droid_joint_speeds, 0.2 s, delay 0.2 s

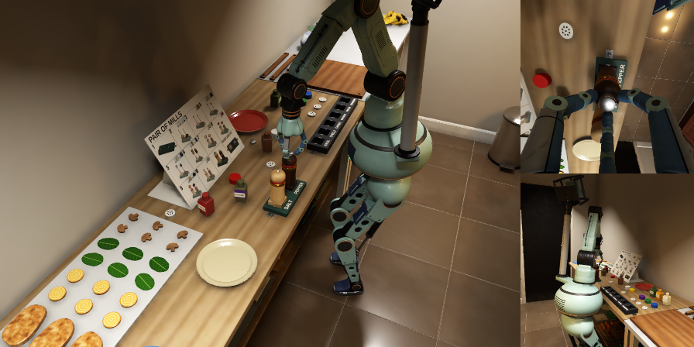R joints -39 17 112 -5 46 -92, 337 275 169, -1 1 -100, -69 72 1, 33, tips 0 -25 147, 21 13 146, -21 13 147. Torso joints 294. Base. Camera 377 1540 1088, 4 -78 -63, -100 -4 -1

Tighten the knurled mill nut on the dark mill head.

[0.01, 0.00, -0.01, 0.02, 0.02, -2.14, 0.76, 0.000, 0.000, 0.000, 0.000, 0.000, 0.000, 0.000, 0.000, 0.000, 0.000, 0.000, 0.000, 0.00]
